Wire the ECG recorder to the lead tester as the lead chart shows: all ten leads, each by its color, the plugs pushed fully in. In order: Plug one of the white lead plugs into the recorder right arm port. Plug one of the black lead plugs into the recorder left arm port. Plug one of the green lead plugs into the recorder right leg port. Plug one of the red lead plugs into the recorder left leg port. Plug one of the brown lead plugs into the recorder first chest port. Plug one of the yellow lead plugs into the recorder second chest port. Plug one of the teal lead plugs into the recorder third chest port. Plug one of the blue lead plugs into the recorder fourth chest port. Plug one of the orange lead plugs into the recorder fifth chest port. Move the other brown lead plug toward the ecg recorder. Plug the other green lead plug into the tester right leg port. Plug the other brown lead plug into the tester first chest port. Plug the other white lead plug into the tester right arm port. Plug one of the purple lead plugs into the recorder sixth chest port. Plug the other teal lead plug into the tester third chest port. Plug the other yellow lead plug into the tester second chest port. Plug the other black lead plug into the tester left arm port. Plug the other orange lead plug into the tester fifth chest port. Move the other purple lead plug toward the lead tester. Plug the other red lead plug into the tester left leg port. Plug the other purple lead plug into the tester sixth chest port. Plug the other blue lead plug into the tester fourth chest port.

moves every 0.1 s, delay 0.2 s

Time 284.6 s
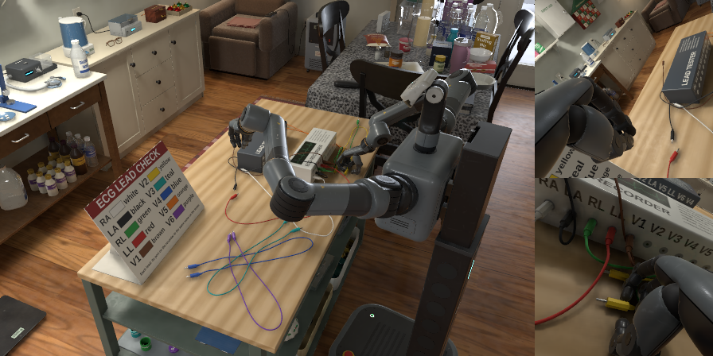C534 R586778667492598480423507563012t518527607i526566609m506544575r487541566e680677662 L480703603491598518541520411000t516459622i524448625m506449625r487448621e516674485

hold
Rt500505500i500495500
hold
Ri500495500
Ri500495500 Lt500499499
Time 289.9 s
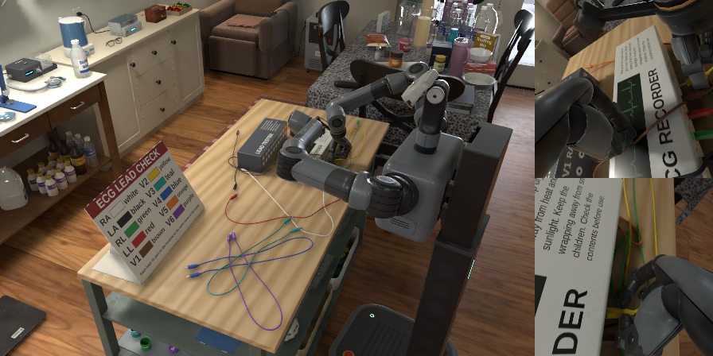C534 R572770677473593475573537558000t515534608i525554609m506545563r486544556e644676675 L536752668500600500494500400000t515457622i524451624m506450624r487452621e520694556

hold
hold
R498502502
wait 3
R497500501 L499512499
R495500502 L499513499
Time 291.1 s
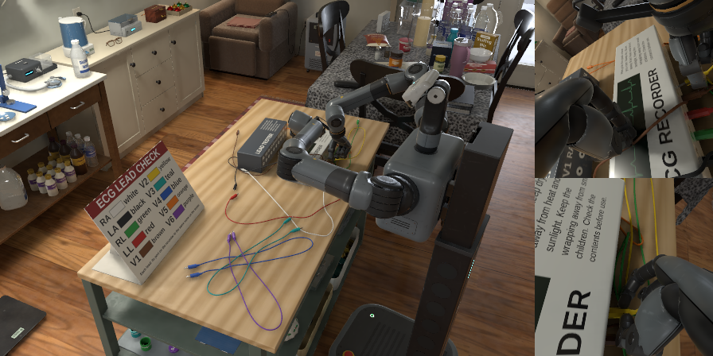C534 R572770678473593475573536558000t514535607i525554609m506545563r486543556e643676675 L536752668499600500494500400000t515457622i524451624m506450624r487452621e519694556

R486501505t507515492i499484489 L499515499
R485500505t508516492i499482488 L499515499499500499500
R485500505t508515492
R484500504
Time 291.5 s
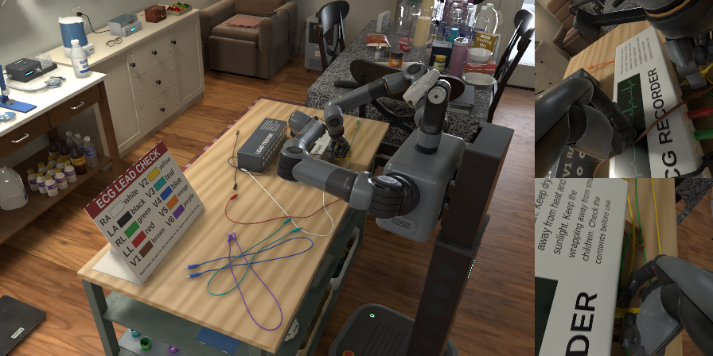C534 R571770678474593475574536557000t511538606i525554609m506545563r486543557e641676675 L536752668499600500494500400000t515457622i524451624m506450624r487452621e519694556

Rt510514492i499481487
L499515499
R486499502
hold
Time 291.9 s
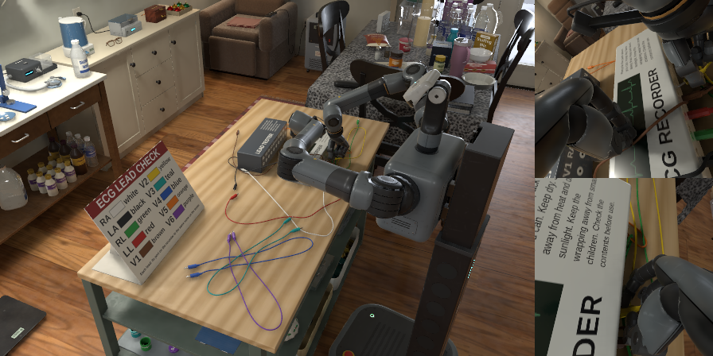C534 R570770679474593475574536557000t509541605i525554610m506545563r486543557e640677675 L536752668499600501494501400000t515456622i524451624m506450624r487452621e519694556

hold
R489499500 L499515499
R492499499500498501500
R495499498
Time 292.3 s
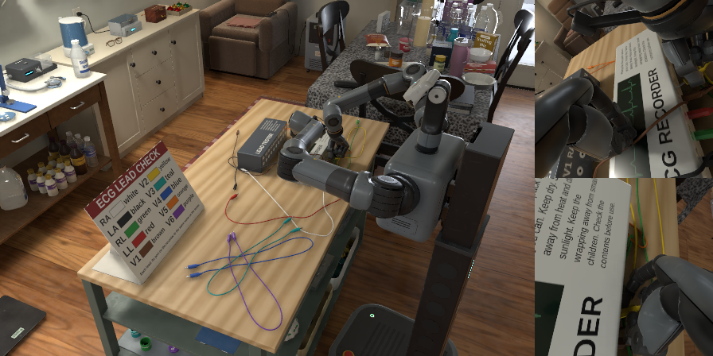C534 R570770679474593475574536557000t509541605i525554610m506545563r486543557e640677675 L536752668499600501494501400000t515456622i524451624m506450624r487452621e519694556

R497499499
R495500501 L499515499
R493501503
R491501504
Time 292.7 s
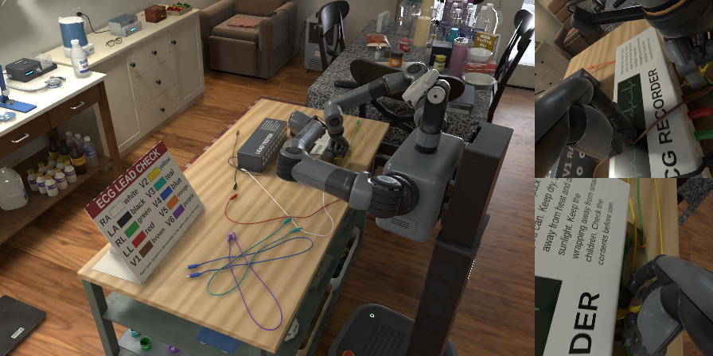C534 R570769678473593475573537558000t510539606i525554610m506545563r486543557e642676675 L536752668499600501494501400000t515456622i524451624m506450624r487452621e519694555

R489500504500500501500 L499515499
R488500504
R487500503
R487500502 L499515499
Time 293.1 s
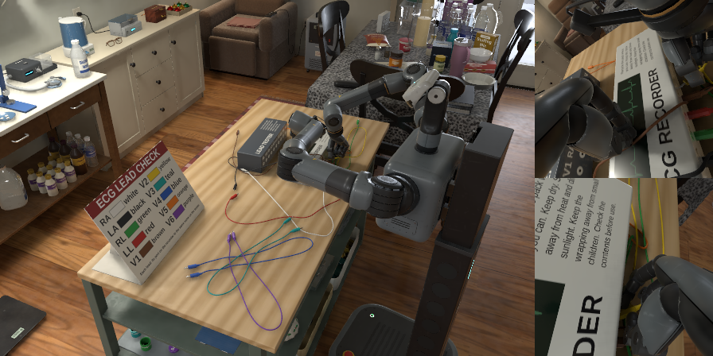C534 R570769679473593475573536558000t508540605i524553609m506545563r486543557e641676675 L536752668499600501494501400000t515456622i524451624m506450624r487452621e519694556

hold
hold
Rt512513493i499481487
R491499500
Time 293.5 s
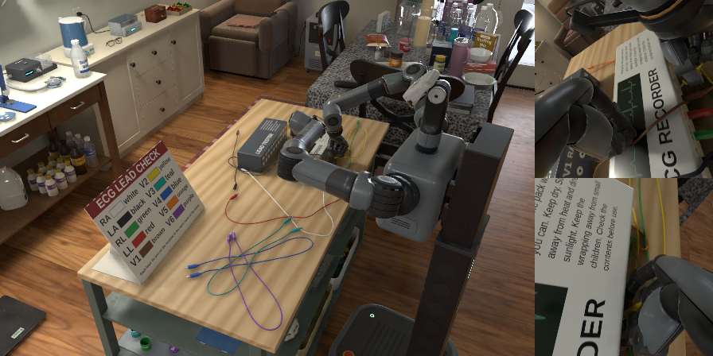C534 R569770680473593475573536558000t508542605i524553609m506545564r486543557e641677675 L536752668499600501494500400000t514456622i524451624m506450624r487452621e519694556

R493499498499499501500 L499515499
R496500497
R500501499 L499515499
R501501501t512511495i499485490
R499501503t511508497i499488492m500500501
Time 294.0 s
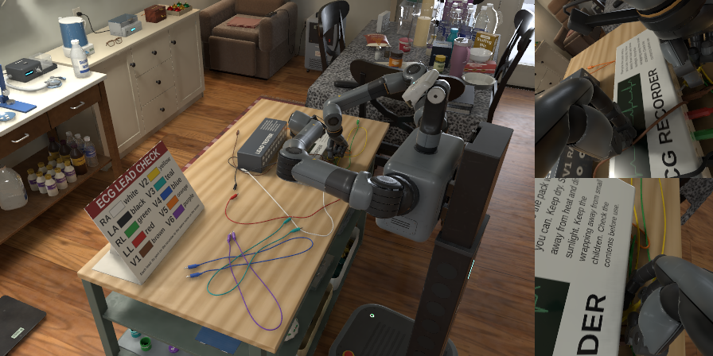C534 R569769679472593474572538558000t507541605i524551610m506545564r486543557e641676675 L536752668499600501494501400000t515456622i524451624m506450624r487452621e519694556

R496501504t511505498i499491494 L499515499
R494501504t511503500i500494496r500500501
R493501504i500496497m500499502r500499503
R491501504t511504499i500495496m500499503r500499503
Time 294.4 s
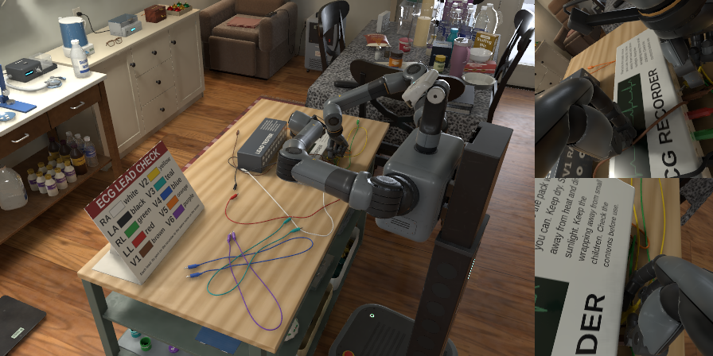C534 R569769679473593474572537558000t507540606i524551610m506545564r486543557e641676675 L536752668499600501494501400000t515456622i524451624m506450624r487452621e519694556

Rm500499503r500499503
R492501503t511505498i500493495 L499515499
Rm500500501
Rt511506498i499492495m500500501
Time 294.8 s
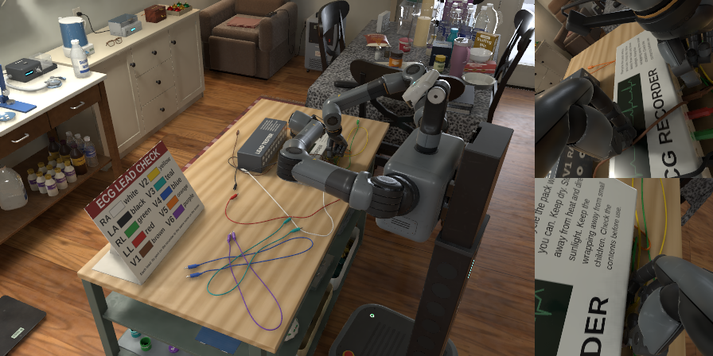C534 R568769680473593474572537558000t507540606i524552610m506544567r487542560e641677675 L536752668499600501494501400000t514456622i524451624m506450624r487452621e519694556

R493501502i499492494
Rt511507498i499491494
hold
hold
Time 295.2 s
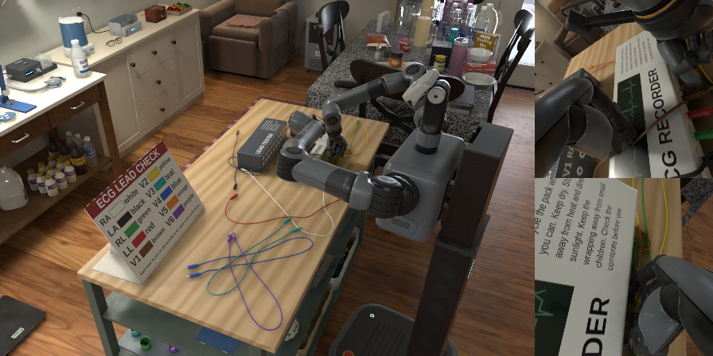C534 R568769680473593474572537558000t507541606i524551610m506544568r487541561e641677675 L536752668499600501494501400000t515456622i524451624m506450624r487452621e519694556

hold
hold
Rt512507497i499490493m500500499
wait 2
Rt512508496i499489492r500500499
hold
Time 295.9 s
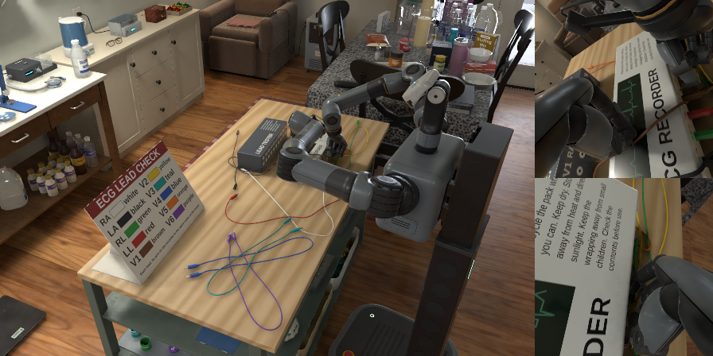C534 R568769680473593474572537558000t507542606i524551610m506544568r487541561e640677675 L536752668499600501494501400000t515456622i524451624m506450624r487452621e519694556

Rt512509495i499488491m500500499
hold
Rt512511495i499486490r500501499
hold
Rt513511495m500501499r500501499
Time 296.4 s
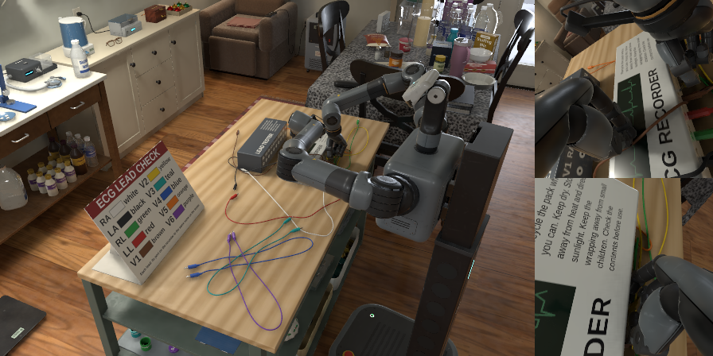C534 R568769680473593474572537558000t506542605i524551610m506544567r487541560e640677675 L536752668499600501494501400000t515456622i524451624m506450624r487452621e519694556

hold
Rt513509496i499487491r500500499
hold
hold
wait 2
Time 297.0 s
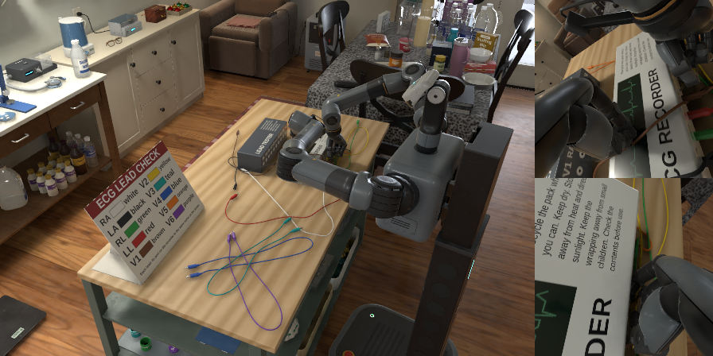C534 R568769680473593474572537558000t506543605i524551610m506545566r487542558e640677675 L536752668499600501494501400000t515456622i524451624m506450624r487452621e519694556

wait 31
R500501500
R505501498
R509501497t512509496i499489492r500500501
R511501496t512507497i500491493
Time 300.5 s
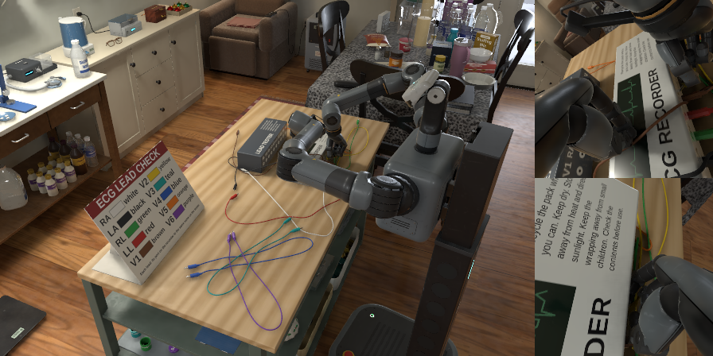C534 R568769680472593474572538558000t506542606i524551610m506545566r487542558e641677675 L536752668499600501494501400000t515456622i524451624m506450624r487452621e519694556

R514499495i499488492m500500499r500500499
R516498494t511507497i499489493m500500498
R518497494t510507497i499490493 L499515499
R517497494i499489492e517495496
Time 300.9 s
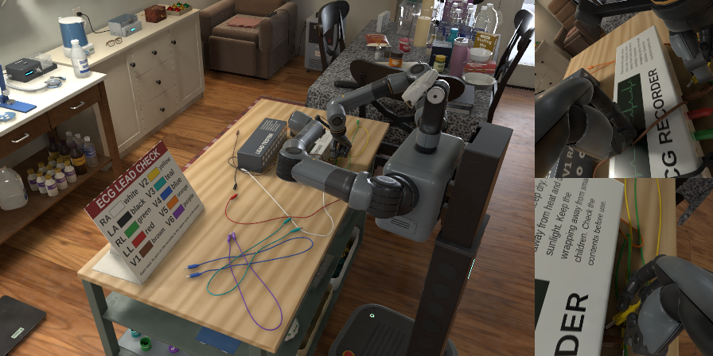C534 R573768678472593474572538558000t508540607i524552610m506545566r487542558e646676675 L536752668499600501494501400000t515456622i524451624m506450624r487452621e519694556

R513498495t510510496i499488492
R509499496t509511495i499488491m500500501
R505500499i499487491
R501501501t509510496i499488492m500500499
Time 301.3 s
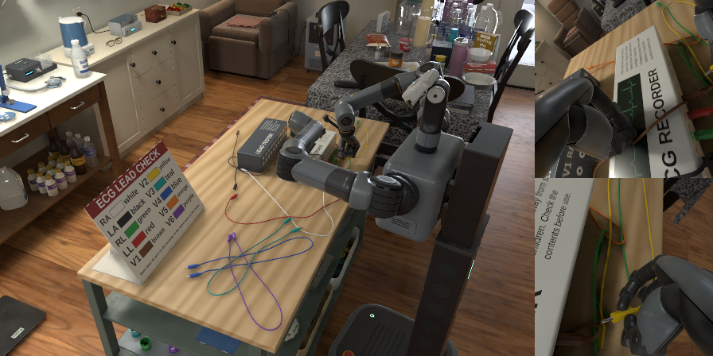C534 R580767675472593474572538558000t509538608i524552611m506545564r487542557e654674673 L536752668499600501494501400000t515456622i524451624m506450624r487452621e519694556

Rm500500499
hold
Rr500501499
hold
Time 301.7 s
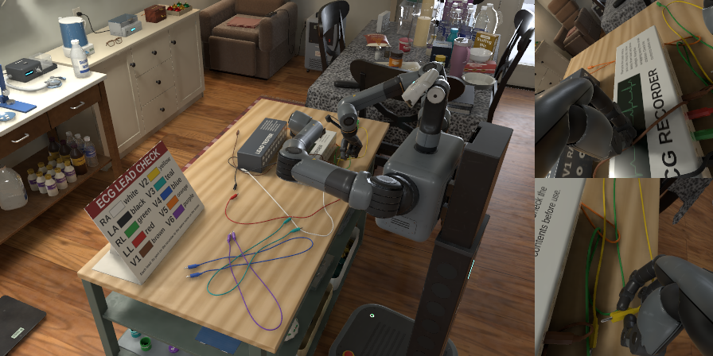C534 R582766673472593474572538558000t510537608i524552611m506545564r487542557e655674673 L536752668499600501494501400000t515456622i524451624m506450624r487452621e519694556

hold
R499502503
hold
hold
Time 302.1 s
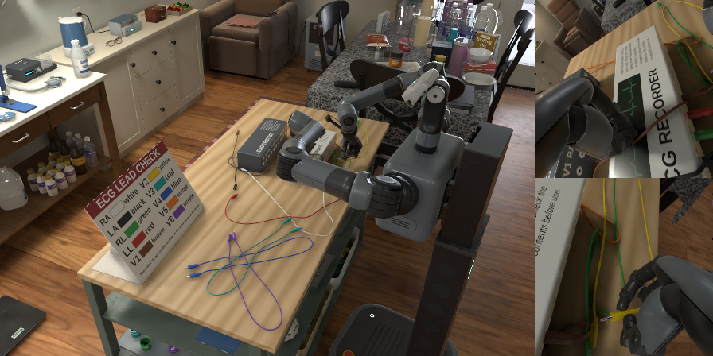C534 R582766673472593474572538558000t510537608i524552611m506545564r486543556e655674673 L536752668499600501494501400000t515456622i524451624m506450624r487452621e519694556

hold
hold
hold
hold
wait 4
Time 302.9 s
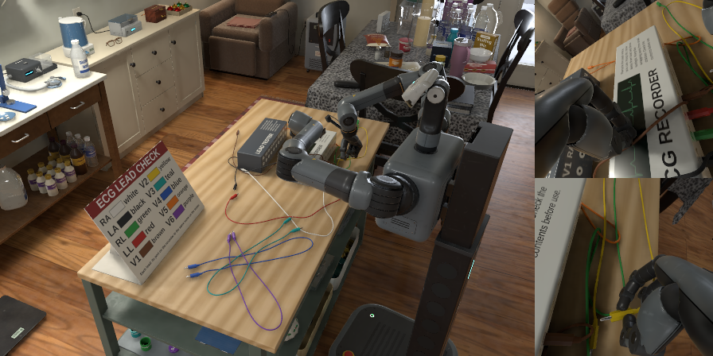C534 R582766674472593474572538558000t510537608i524552611m506545564r486543556e655674673 L536752668499600501494501400000t515456622i524451624m506450624r487452621e519694556

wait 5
Rt507511495i499489492
hold
hold
hold
hold
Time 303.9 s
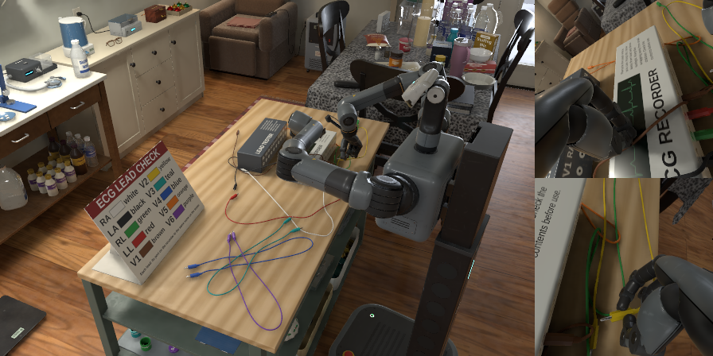C534 R582766674472593474572538558000t510537608i524552611m506545564r486543556e655674673 L536752668499600501494501400000t515456622i524451624m506450624r487452621e519694556

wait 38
Rt506511495
hold
hold
hold
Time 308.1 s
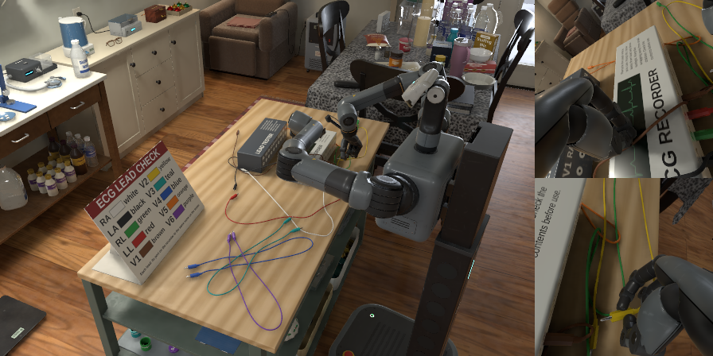C534 R582766674472593474572538558000t510537608i524552611m506545564r486543556e655674673 L536752668499600501494501400000t515456622i524451624m506450624r487452621e519694556

hold
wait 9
R500504498504494500500
R502506495507489500500
R503507494508487501500
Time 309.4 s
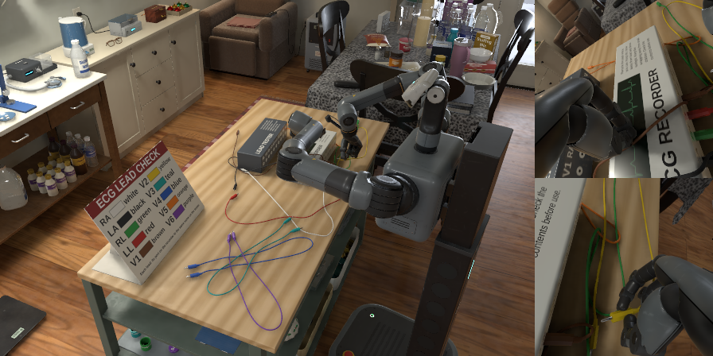C534 R582767674473593475571537559000t509537608i524552611m506545564r486543556e655674673 L536752668499600501494501400000t515456622i524451624m506450624r487452621e519694556

R503507494509487501500t507512494i499487491
R503507494509487500500t507511495i499488492
R503507494508487500500t507513494i499487491
R503507494508487500500t508514493i499485489
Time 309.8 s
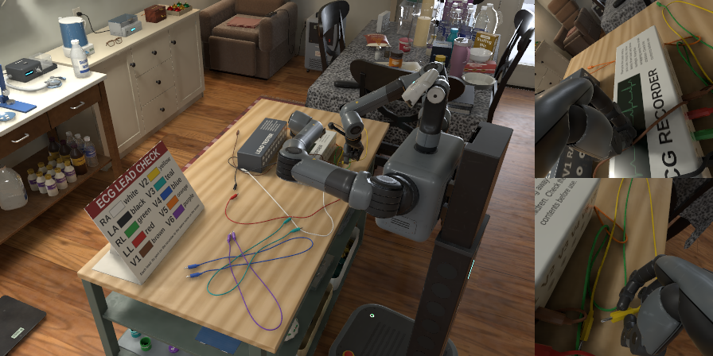C534 R584769670476595482557529577000t509538608i524552611m506545564r486543556e656674673 L536752668499600501494501400000t515456622i524451624m506450624r487452621e519694556

R503507494509487501500t508516492i499484488
R504507494509487501500t509517491i499483487
R504507494508487500500t510519490i499482486
R504508494508487500500
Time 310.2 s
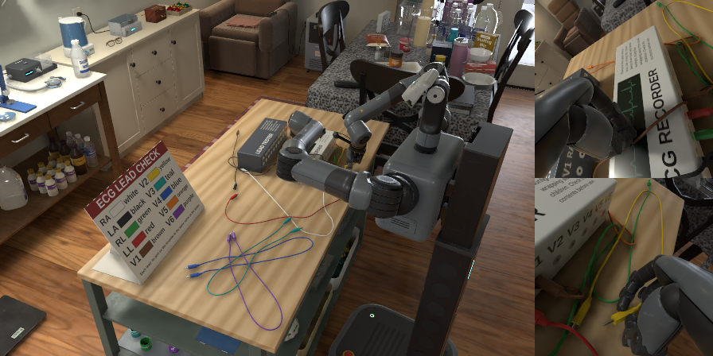C534 R586772667478597490540518590000t508539607i524551611m506545564r486543556e657675673 L536752668499600501494501400000t515456622i524451624m506450624r487452621e519694556

R503507495508488500500t512507497i500494494m500500501r500499501
R501505497505492500500t511499502i500502499m500499504r500498504
Rt512499502m500499507r500498506
Rt512517491i498481485m500499504r500499504
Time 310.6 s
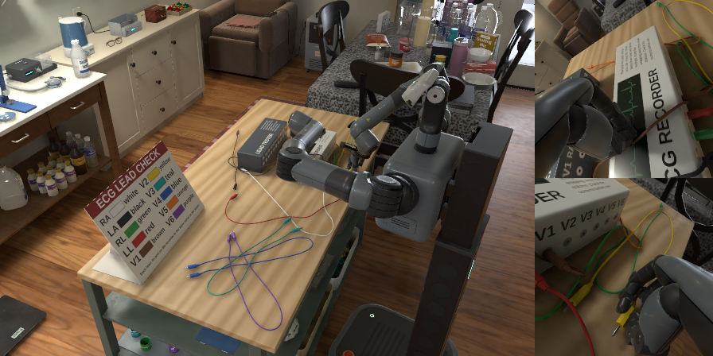C534 R588774665478598498523507597000t506541606i524550610m506545564r486543557e657676673 L536752668499600501494501400000t515456622i524451624m506450624r487452621e519694556

Rt507516492i499481487m500501499r500501499
Rt505513494i499484490m500500497r500500497
R499502502i499486491m500500497r500500497
R499505502m500500497r500501498e495498500
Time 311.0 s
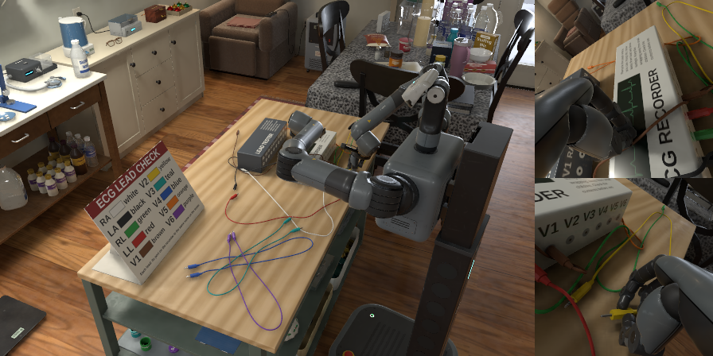C534 R588774664478598498522507597000t511537608i524553611m506544568r487542560e657676673 L536752668499600501494501400000t515456622i524451624m506450624r487452621e519694556

R499507502r500501498
R498507502
R499507502
R499507502
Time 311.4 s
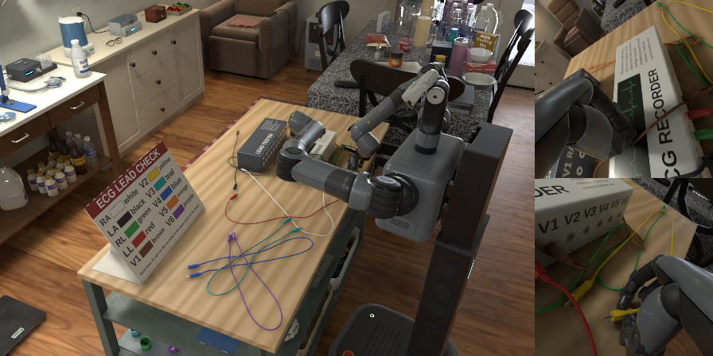C534 R588776665478598498522507597000t510537609i524553611m506544565r487542557e655675673 L536752668499600501494501400000t515456622i524451624m506450624r487452621e519694556

R499507501
R499501502t506514494i499486490m500501499 L499502502500500500500
hold
hold
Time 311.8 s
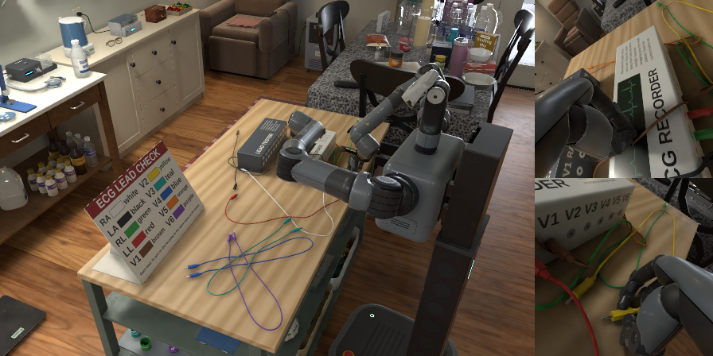C534 R588777665478598499522506597000t510537608i524553611m506544564r486542557e654676674 L536752668499600501494501400000t515456622i524451624m506450625r487452621e519694556

Ri499486490
hold
R500501500
Rt506510496i499488493
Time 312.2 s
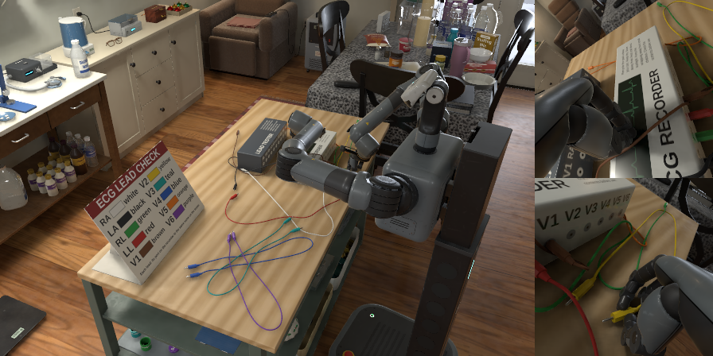C534 R588777665479598498522507597000t509538608i524552611m506545563r486542557e654676673 L536752669499600501494501400000t515456622i524451624m506450625r487452621e519694556

Rt503505498i500495497
Rt500499500i500501500
hold
R500501500t500498500i500502500
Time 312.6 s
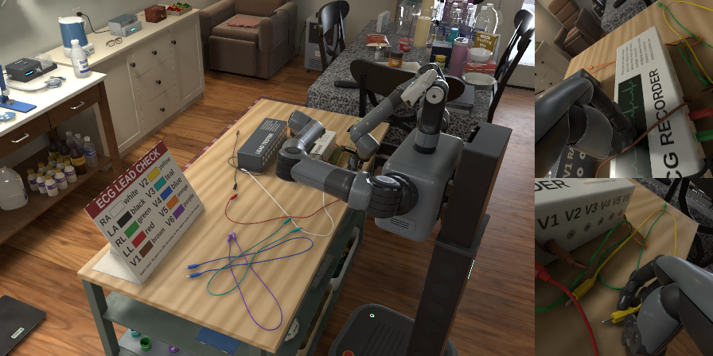C534 R588777665479598498522507597000t509538608i524552611m506545563r486542557e654676673 L536752669499600501494501400000t515456622i524451624m506450625r487452621e519694556

R500501500500500501500t501498500i500502500
Rt501496500i501504500
Rt504491500i501511499m500499505r500499504
R500500500t505487500i501514497m500498507r500499505
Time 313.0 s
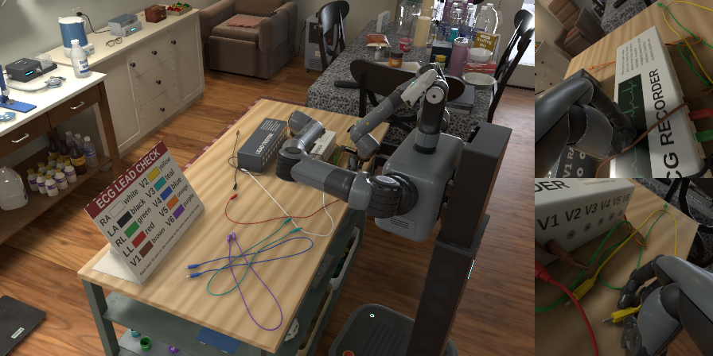C534 R588777665478597498522507597000t509535608i525555611m506545563r486542557e655676673 L536752669499600501494501400000t515456622i524451624m506450625r487452621e519694556

R500497500t506493500i501508498m500498507r500499505
R500494501t504499500i500502499m500500506r500499505
R500491501t503502500m500501504r500499505
R500490500m500501503
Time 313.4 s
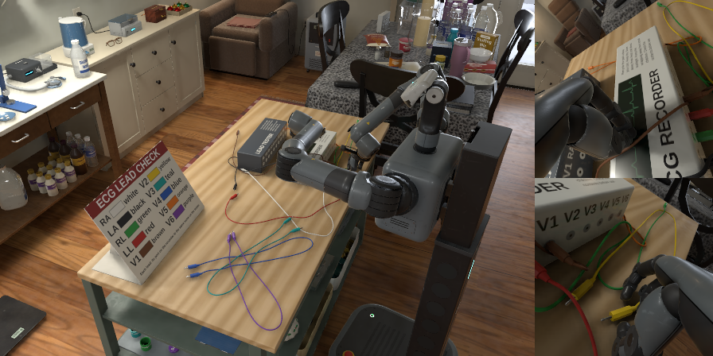C534 R588776665478597498522507597014t515525608i526567609m506543571r487541562e655676673 L536752669499600501494501400000t515456622i524451624m506450625r487452621e519694556

R500490500
R499492500m500500501
R499495500
hold
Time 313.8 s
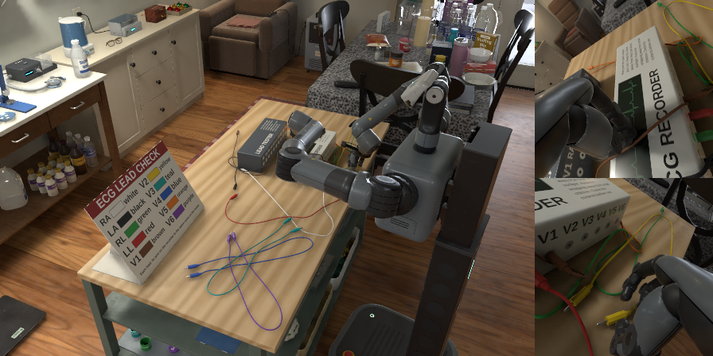C534 R588772665478597498522507597012t517527608i526566609m506544574r487540566e659675672 L536752669499600501494501400000t515456622i524451624m506450625r487452621e519694556

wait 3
R500500500
R501499499
hold
hold
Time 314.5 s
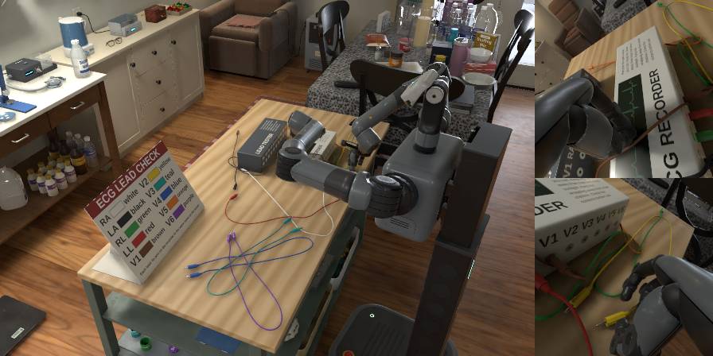C534 R588771665478597498522507597012t517527608i526566609m506544575r487540566e660674672 L536752669499600501494501400000t515456622i524451624m506450625r487452621e519694556

hold
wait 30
R500501501500493501500
R500502502499486502500
R502503502499483503500
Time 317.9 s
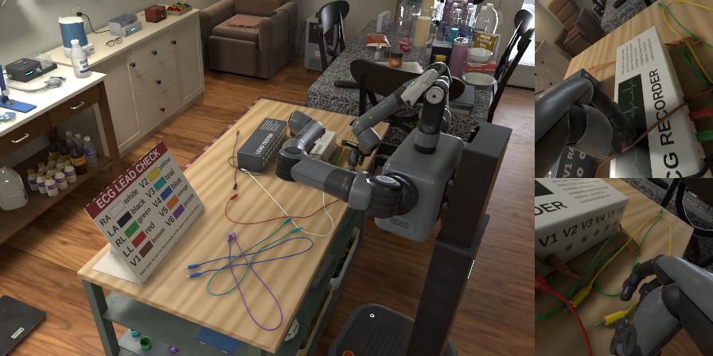C534 R588771664478597498522507597012t517527608i526566609m506544575r487540566e660674671 L536752669499600501494501400000t515456622i524451624m506450625r487452621e519694556

R502503503499483503500
R501503503499483503500
R500503502498483503500
R500503502498484503500
